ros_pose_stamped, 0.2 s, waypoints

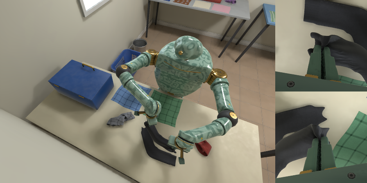R 544 -70 151, 0 0 -100, -78 -63 0, 3. L 627 127 150, -1 -1 -100, 5 -100 1, 3. Base. Camera 858 -20 960, -51 -23 -83, -42 91 1
right_pose: {position: {x: 0.5438, y: -0.0697, z: 0.1511}, orientation: {x: 0.901, y: -0.433, z: 0.000, w: 0.002}}
right_gripper: {position: 0.0034}
left_pose: {position: {x: 0.6275, y: 0.1268, z: 0.1496}, orientation: {x: 1.000, y: 0.024, z: -0.007, w: 0.006}}
left_gripper: {position: 0.0034}
base: {forward: 0.0000, left: 0.0000, turn_left: 0.000}

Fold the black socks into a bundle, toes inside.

right_pose: {position: {x: 0.5669, y: -0.0696, z: 0.1438}, orientation: {x: 0.901, y: -0.433, z: 0.002, w: 0.002}}
right_gripper: {position: 0.0036}
left_pose: {position: {x: 0.6512, y: 0.1261, z: 0.1425}, orientation: {x: 1.000, y: 0.025, z: -0.003, w: 0.006}}
left_gripper: {position: 0.0038}
base: {forward: -0.0001, left: 0.0000, turn_left: 0.000}
